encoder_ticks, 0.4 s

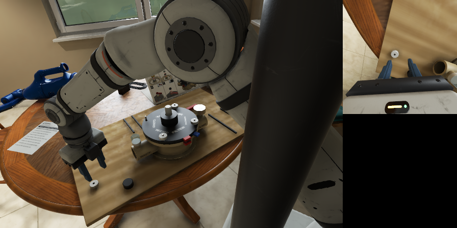R joints -100 36 87 1 57 8, -48 588 76, -1 0 -100, 100 2 -1, 44. Torso joints 355. Base. Camera -214 145 529, 64 51 -57, 56 -82 -10
909,2457,3033,2056,2700,2145,44,355,0,0,2048

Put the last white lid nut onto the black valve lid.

891,2493,3010,2054,2685,2048,44,355,0,0,2048
